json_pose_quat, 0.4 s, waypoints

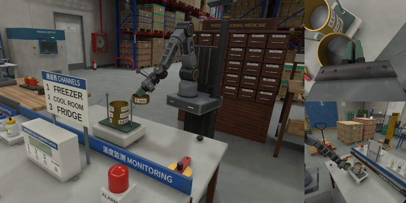R 494 -56 224, 59 -38 -71, -54 -84 0, 7. Base. Camera 1232 817 546, -67 -68 -31, -72 69 3
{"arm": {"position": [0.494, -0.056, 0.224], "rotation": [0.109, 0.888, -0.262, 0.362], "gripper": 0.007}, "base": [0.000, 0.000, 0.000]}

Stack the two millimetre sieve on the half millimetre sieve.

{"arm": {"position": [0.572, -0.070, 0.267], "rotation": [0.096, 0.899, -0.244, 0.351], "gripper": 0.000}}
